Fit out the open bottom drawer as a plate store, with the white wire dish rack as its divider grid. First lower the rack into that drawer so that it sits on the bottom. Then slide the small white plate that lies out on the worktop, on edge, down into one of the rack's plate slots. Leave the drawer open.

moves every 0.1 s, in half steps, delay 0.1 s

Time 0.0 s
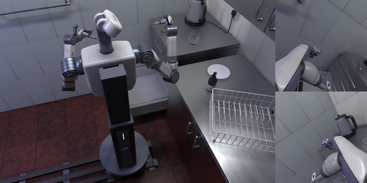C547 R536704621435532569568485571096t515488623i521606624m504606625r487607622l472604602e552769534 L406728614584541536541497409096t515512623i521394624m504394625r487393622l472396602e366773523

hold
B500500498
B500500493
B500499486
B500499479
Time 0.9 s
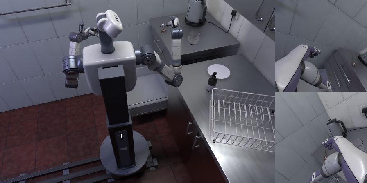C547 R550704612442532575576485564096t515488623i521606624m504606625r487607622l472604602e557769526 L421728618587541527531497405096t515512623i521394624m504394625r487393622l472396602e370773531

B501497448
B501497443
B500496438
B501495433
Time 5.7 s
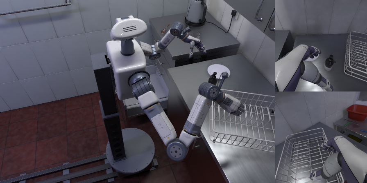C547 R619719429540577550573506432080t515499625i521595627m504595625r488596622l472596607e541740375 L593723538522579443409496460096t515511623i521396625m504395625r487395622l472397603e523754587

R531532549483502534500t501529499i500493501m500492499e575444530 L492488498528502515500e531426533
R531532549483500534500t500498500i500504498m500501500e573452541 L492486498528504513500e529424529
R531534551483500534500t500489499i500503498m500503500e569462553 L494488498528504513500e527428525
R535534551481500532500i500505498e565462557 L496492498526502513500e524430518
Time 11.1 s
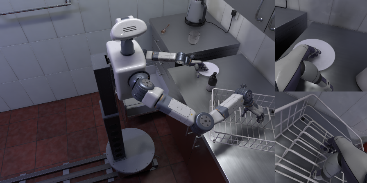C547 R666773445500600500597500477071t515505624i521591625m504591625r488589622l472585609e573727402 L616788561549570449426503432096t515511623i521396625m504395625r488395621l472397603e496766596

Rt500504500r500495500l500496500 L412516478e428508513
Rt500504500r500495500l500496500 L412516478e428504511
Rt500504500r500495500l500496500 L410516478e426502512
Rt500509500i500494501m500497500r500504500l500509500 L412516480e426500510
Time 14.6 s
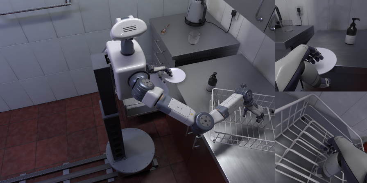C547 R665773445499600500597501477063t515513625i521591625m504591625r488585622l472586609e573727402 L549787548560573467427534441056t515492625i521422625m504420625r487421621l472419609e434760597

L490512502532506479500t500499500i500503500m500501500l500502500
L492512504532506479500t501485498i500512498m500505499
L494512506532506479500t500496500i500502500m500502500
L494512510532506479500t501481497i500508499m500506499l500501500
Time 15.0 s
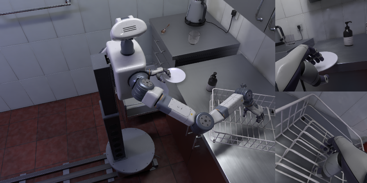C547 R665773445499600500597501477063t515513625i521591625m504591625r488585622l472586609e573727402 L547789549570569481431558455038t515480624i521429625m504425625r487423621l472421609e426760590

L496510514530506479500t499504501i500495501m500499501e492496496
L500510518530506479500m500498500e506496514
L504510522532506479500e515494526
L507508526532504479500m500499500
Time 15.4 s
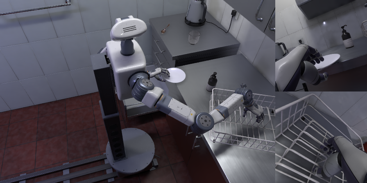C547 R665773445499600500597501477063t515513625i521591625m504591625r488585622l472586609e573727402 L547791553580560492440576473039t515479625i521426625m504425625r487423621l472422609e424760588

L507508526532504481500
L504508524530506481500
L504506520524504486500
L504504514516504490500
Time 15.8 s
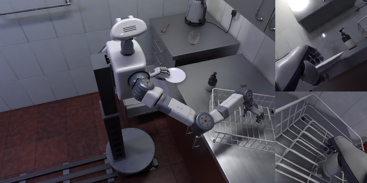C547 R665773445499600500597501477063t515513625i520591625m504591625r488585622l472586609e573727402 L548792559588548502452588495041t514481625i521425626m504425625r487423621l472422609e429758595

L502504506508502494500
hold
L502500500
hold
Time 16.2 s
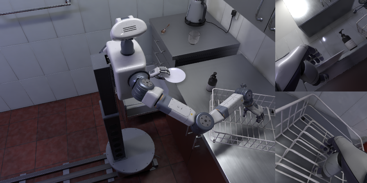C547 R665773445499600500597501477063t515513625i521591625m504591625r488585622l472586609e573727402 L549793560589545503455589499041t514481625i521425626m504425625r487423621l472422609e431758596

R502498502 Lt501493500i500505500m500505500r500505500l500504500
R504488502
R504474502 Li500506500m500505500r500505500l500504500
R502460502 Lt500494500i500506500m500505500r500505500l500505500
R498450502e504476494 Lt500495500i500506500m500505500r500505500l500505500
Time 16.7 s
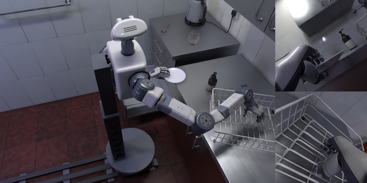C547 R666772445499600500597501477063t515513625i521591625m504591625r488585622l472586609e573726402 L549793559589545503455589499030t515475625i521430626m504430625r487428621l472426609e431758596

R496446504 Lt499495500i500506500m500505500r500505500l500505500
R498454502 Lt500495500i500506500m500505500r500505500l500505500
R498472502 Lt500495500i500506500m500505500r500505500l500505500
Lt500494500i500506500m500505500r500505500l500506500
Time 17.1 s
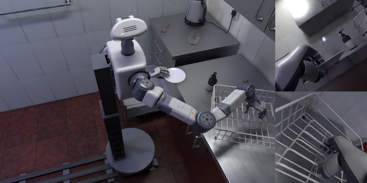C547 R666763445500600500597500477063t515513625i521591625m504591625r488585622l472586609e574722402 L549793560589545503455589499016t515469625i521438626m504436625r487435621l472433609e431758596

Lt500494500i500506500m500505500r500505500l500506500
Lt500494500i500506500m500505500r500505500l500506500
Lt500500499i500506500m500505500r500505500l501506500
Li500505499m500505500r500505500l501506500
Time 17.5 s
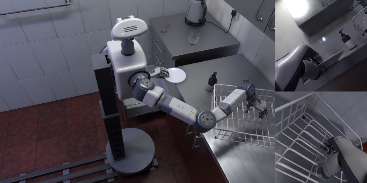C547 R666763446500600500597500477063t515513625i521591625m504591625r488585622l472586609e574722402 L549793560589545503455589499006t515464625i521444626m504442626r487440622l472439609e431758596

Lm500505500r500505500l500503500
Lt500497499m500501499r500507500
R496492500 L496498500t501482494i499508497m500503498r500507500l500502499
R494490500 L494498500t502476492i499511496m500503498
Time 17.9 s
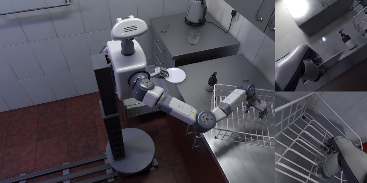C547 R666763446500600500597500477063t515513625i521591625m504591625r488585622l472586609e574722402 L549793560589545503455589499003t515466625i521449625m504447625r487447622l472444610e431758596

Lt503473490i499513495m500504498r501505498
R496490500 Lt503471487i499516492m500504497r502507497
Lt504468484i498519490m500505497r502508496
Lt504465481i498521489m501506497
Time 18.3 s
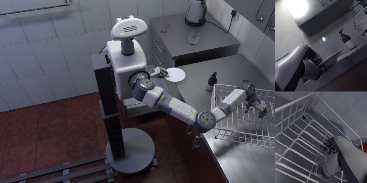C547 R666763445500600500597500477063t515513625i521591625m504591625r488585622l472586609e574722401 L549792559589545503455589499000t516462624i521449626m504449624r487449622l472445609e430758596

L496490500t505460476i499525486m501507496l501501500
L492468500
R496490500 L488450500t505461477
R494488500500498502500 L484440500500498500500t503467482i498523488m500505497r501505497
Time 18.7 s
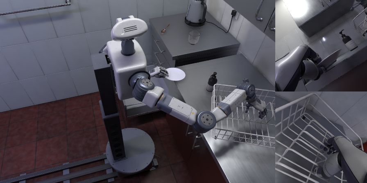C547 R666763445500600500597500477063t515513625i521591625m504591625r488585622l472586609e574722401 L548790559589545503455589499000t516461624i520449625m505449623r487450622l473446609e429757597

R488484496 L476444510500492500500t502471485i498521489m500504498r501505498
R478480492500496500500 L467458529498482500500t502467483i498523488m500505498e460474489
R470476489498496500500 L459476545498472500500t503463479i497525486m500506497e456478479
R462474487498494500500 L451490553498466502500t503462477i497526485m500507496r502507497e455480475
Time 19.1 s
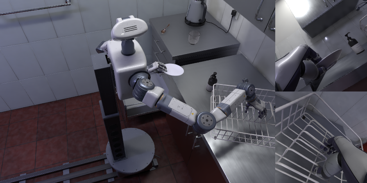C547 R664762445500600500598500479063t515513625i520591625m504591625r488585622l472586609e573722399 L544779563588547508454589495000t517461624i522448626m505449623r487450622l473446609e423750598

R460472487500494500500 L449498559498464502500
R460472487500492502500 L449500561498462502500
R460466485500492502500t502545485 L451500563498460502500t503462478i497527485r501506497
R456462483500490502500 L451502563498462502500
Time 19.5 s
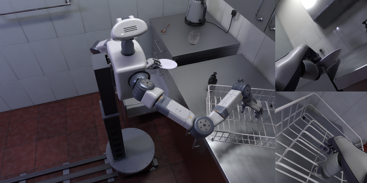C547 R656758442500600500599500483063t516513625i520591625m504591625r488585622l472586609e569721392 L534778576582549529455587482000t517460623i521448626m504450623r488451622l473446609e414746593

R452458481500486500500 L451502561498462502500
R450452479500482500500 L449502561498462502500
R448446477500478502500 L449502563498462502500
R444440477500474502500 L451500563498462502500
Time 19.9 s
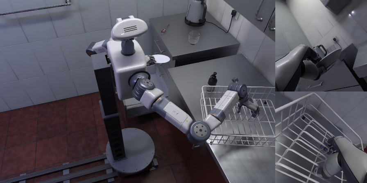C547 R645749437500600500600500495063t514513625i520591625m504591625r488585622l472586609e560717380 L522779592568552552460586467000t517460623i521448626m504450623r488451622l473446609e406743584

R439432475500472500500 L453500563498462502500
R437426473500470500500 L453502563498462504500t502463478
R433420471500466502500 L453502563498462504500
R433418471500464502500 L453500561498462502500e497514472
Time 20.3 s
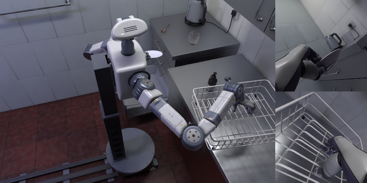C547 R634738433500600500599500514063t514513625i521591625m504591625r488584622l472586609e553712372 L513779604553554566468584456000t517460623i521448626m504450623r488451622l473446609e403744578

R433416469500464502500 L455500561498462502500e502516476
R433418471500464502500 L457500561498464502500e504518478
R441428475500468502500 L461502555498470502500
R456442479500474500500 L469502543498476502500
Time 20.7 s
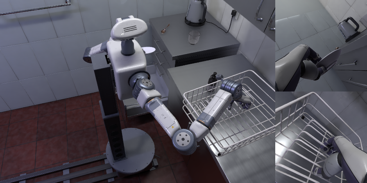C547 R620722427500600500592500539063t514513625i521591625m504591625r488584622l472586609e542705364 L503779618532557576479582447000t517460623i521448626m504450623r488451622l473446609e403747573

R472462487500484500500 L481500526500484502500t501463479
R488480494t506545485 L492498512
hold
Li497528484
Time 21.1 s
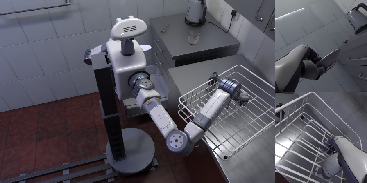C547 R613715423500600500586500551063t513513625i521591625m504592625r488584622l472586609e537702362 L498780624522558579485582445000t517460623i521448626m504450623r488451622l473446609e404749571

hold
B500500501
B499500506
B498500513
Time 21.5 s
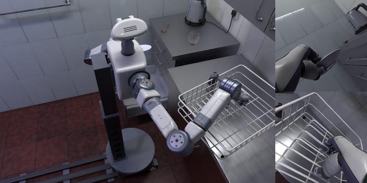C547 R613715424500600500586500551063t516513625i520591625m504591625r488584622l472586609e537702362 L498780625522557579485582445000t517460623i521448626m504450623r488451622l473446609e404749571

B496500521
R496492502 B495500528
Lt500464479i497529484 B493500535
B492501542
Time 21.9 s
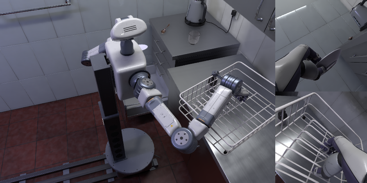C547 R616715432500600500583500556063t516513625i520591625m504591625r488584622l472586609e543702366 L489780626517557580488582444000t517460623i521448626m504450623r488451622l473446609e397749567

B491501548
B490501554
B489502560
B487503565
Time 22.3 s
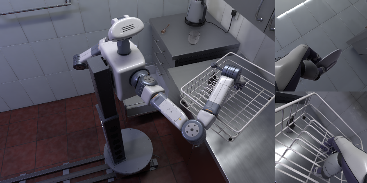C547 R618715452500600500574500567063t516513625i520591625m504591625r488584622l472586609e556702377 L466780626506557582496582443000t516461623i521448626m504450623r488451622l473446609e383749555

B486504569
L496500500502498500500 B485505573
Rt502544485m501484499 B485506577
B485507580
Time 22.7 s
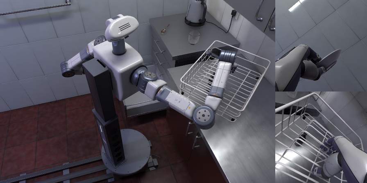C547 R616715483500600500559500581063t516513625i520591625m504591625r488584622l472586609e571702397 L431779622488557581508582443000t516461623i521448626m504450623r488451622l473446609e365749535

B484508581
B484509582
L498500498 B485511583
B486512584
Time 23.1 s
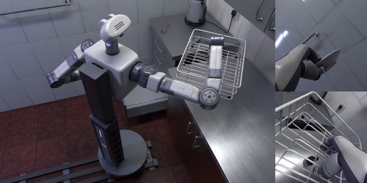C547 R602715525500600500535500594063t514513625i521591625m505592626r488584622l472586609e583702433 L386779607466557575523582448000t516461623i521448626m504450623r488451622l473446609e345749502

Lt499464480i497529483m501506497r501505497 B486512584
B487512583
B489513580
Rt505544485 B491513577
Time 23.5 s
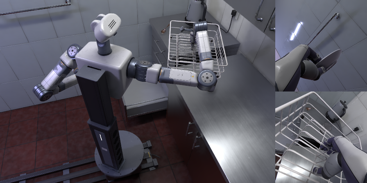C547 R582715556500600500513500599063t514513625i521591625m505592626r488584622l472586609e584702458 L353780588451557565534582454000t516461624i521448626m504449623r488450622l473446609e337749480

B492513575
B493513572
B494512566
B495511562
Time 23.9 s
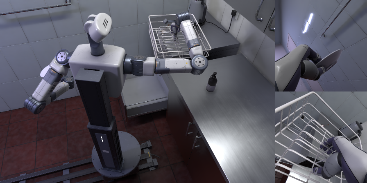C547 R555715584500600500490500600063t514513625i521591625m505592626r488584622l472586609e579702489 L324780564437557553544582463000t516461624i521448626m505449623r488450622l473446609e333749455

B496510557
B497509551
Rt506544485i499472497m499484498 B498508544
L500498498500500500500 B498507539
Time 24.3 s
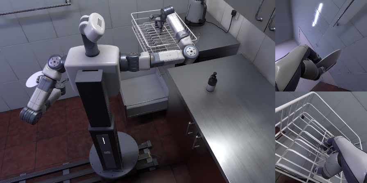C547 R530715602500600500473500596063t514513625i521591625m505592626r488584622l472586609e571702513 L307780542429557541549582471000t516461624i521448626m505450623r488450622l473446609e335749437

B499505532
B500504524
Lt499464480m500505498r500505498 B499502517
B499501510
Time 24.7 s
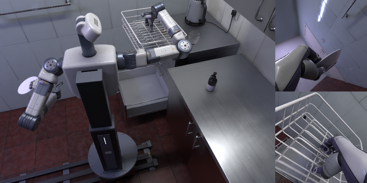C547 R513715611500600500463500593063t518513625i520591625m503591626r488584622l472586609e563702527 L298780527425557533552582477000t516461624i521448626m505449623r488450622l473446609e337749425

Rt502544485
hold
hold
hold
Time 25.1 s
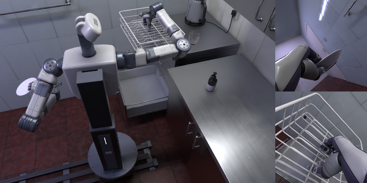C547 R512715612500600500462500592063t517513625i520591625m503591626r488584622l472586609e563702528 L297779526425557532553582477000t516461624i521449626m504449624r487450622l473446609e337749425

Rt501544485m501484498 Li497530482m500505497r502506497l500501500
hold
hold
R488500518 L506496514500502500500
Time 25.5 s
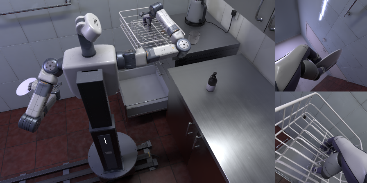C547 R512715612500600500462500592063t516513625i520591625m504591626r488584622l472586609e563702528 L297780526425557532553582477000t516461624i521449626m504450624r487450622l473446609e337749425

R475508543500502500500 L513492534500506500500
R463518567500506500500 L517490552500508500500
R456522581500506498500 L519490564500510500500
R452522585500506498500 L521488568500510500500e485538546
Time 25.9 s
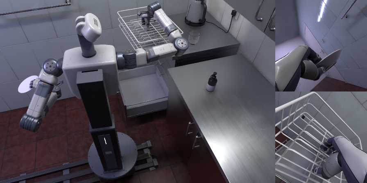C547 R508717620499600500464500593063t515513625i521591625m504592626r488584622l472586609e559705537 L300778532426557535552582475000t516461624i521449626m504450624r488450622l473446609e337753428

R450522587500506498500 L523486568502512500500t498464480r501505498l501502499e483538550
R452522587500506498500 L523486566502512500500e487536550
R452522585502506500500 L523486566500512500500e491534552
R452522585502506500500 L525486567500512500500e493534554
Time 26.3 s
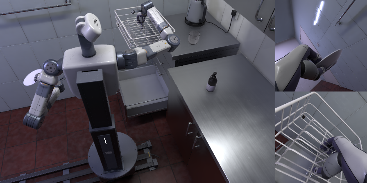C547 R498724639500600499468501595063t515513625i521591625m504592626r488584622l472586609e548711555 L305776547429557540550582472000t515461624i521449626m504450624r488450622l473447609e334762439

R454522585502506498500 L523486566500512502500e495532554
R456522583502506498500 L523488564502510502500e495530554
R456518577502506500500 L521488560502510500500
R465512561 L517488548500508500500
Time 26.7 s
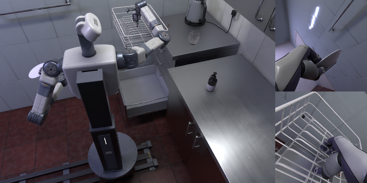C547 R488732660500600499473501596063t515513625i521591625m504592626r488584622l472586609e530713571 L312773564432557546547582467000t515461624i521449626m504450624r488450622l473447609e333770454

R475504543502502498500 L513492532500506500500
R488496518502502498500 L506496514
L502496500502502500500
R502488496
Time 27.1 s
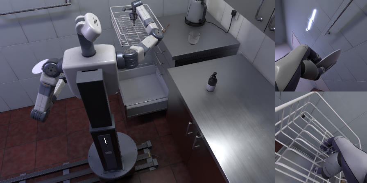C547 R483735669500600499474501597063t515513625i521591625m504592626r488584622l472586609e524712575 L314772571434557548546582465000t515461624i521449626m504450624r488450622l473447609e334772458

hold
hold
R500496498 L498504498
R500504496e504506500 L500512496e496512500
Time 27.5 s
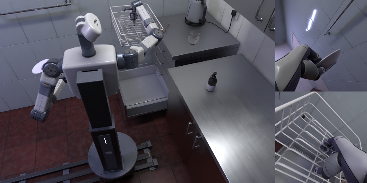C547 R483734669500600500474500597063t515513625i521591625m504592626r488584622l472586609e524712575 L314772571434557549546582466000t515461624i521449626m504450624r488450622l473447609e334772458

R500514496e502518500 L500520496e496524500
R500522496e500530500 L500530498e498536500
R498530498e500536500 L500536498e500540500
R498540498e500542500 L500546498e502544500
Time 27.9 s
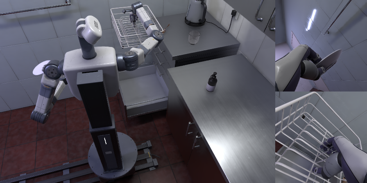C547 R483739669500600500474500597063t515513625i521591625m504592626r488584622l472586609e525716575 L314776570434557549546582466000t515461624i521449626m504450624r488450622l473447609e333777458

R500546498e500546500 L500554498e504544498
R500538496e500542500 L500548498e502542498
R500536496e500540500 L500544496e500542498
R500534496e500540500 L500540496t498465481i497530481l501500500e500542500
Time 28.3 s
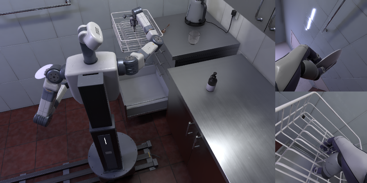C547 R483750669500600500474500597063t515513625i521591625m504592626r488584622l472586609e525726575 L314787571434557549546582466000t515461624i521449626m504450624r488450622l473447609e334786457

R500536496e500540500 L500542496e500542500
R500530498e498538502 L500538498e500542500
R498530498e498538502 L500540498e500542500
R498534498e498540502 L500542498e500542500
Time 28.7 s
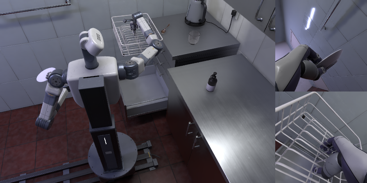C547 R483759669500600500474500597063t515513625i521591625m504592626r488584622l472586609e525736575 L314796570434557549546582466000t515462624i521450625m504450624r488450622l474446609e334795457

R498534496e500540500 L500540498e500542500
R500530498e500536500 L498536498e500540500
R500528498e500536500 L500536498e500540500
R500532496e500538500 L500540496e500540500
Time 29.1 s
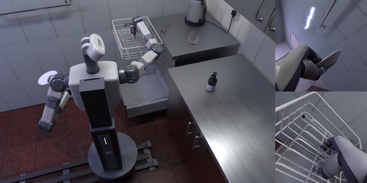C547 R483768669500600500474500597063t515513625i521591625m504592626r488584622l472586609e525745575 L314805571434557549546582466000t515462624i521450625m504450624r488450622l474446609e334804457

R500534496e500540500 L500542496e500542500
R500536498e500540500 L500542498e500544500
R500534498e498538502 L500540498e500542500
R498532498e500538500 L500540498e500542500
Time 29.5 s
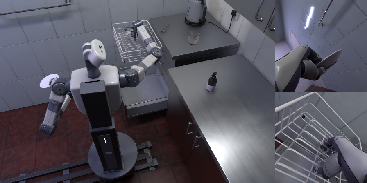C547 R483777669500600500474500597063t515513625i521591625m504592626r488584622l472586609e525754575 L314814570434557549546582466000t515462624i521450625m504450624r488450622l474446609e334813457

R498530496e498538502 L500538498e500542500
R500530496e500540500 L500538498e500542500
R500532498e500538500 L498538498e500540500
R500532498e500538500 L498540498e500540500
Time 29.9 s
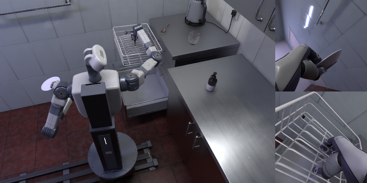C547 R483786668500600500474500597063t515513625i521591625m504592626r488584622l472586609e525763575 L314823570434557549546582466000t515462624i521450625m504450624r488450622l474446609e334822457

R500532498e500538502 L500540498e500540500
R498530498e498536502 L500538498e498540500
R498524498e498534502 L500530498e498540500
R500516498e498528502 L500522498e498536502
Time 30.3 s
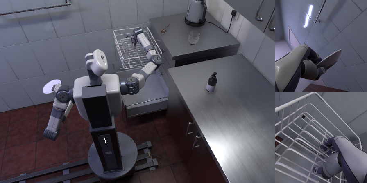C547 R483795669500600500474500597063t515513625i521591625m504592626r488584622l472586609e525771575 L314832570434557549546582466000t515462624i521450625m504450624r488450622l474446609e334831457

R500506498e500520500 L500512498e498522500
Re498506500 L500504496
hold
hold
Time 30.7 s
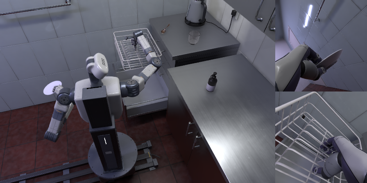C547 R483798669500600500474500597063t515513625i521591625m504592626r488584622l472586609e524776575 L314835570434557549546582466000t515462624i521450625m504450624r488450622l474446609e333836458

hold
hold
R500494496 L500502498
R500500496e502506500 L500508498t499464481i497528483l499501500e500508500
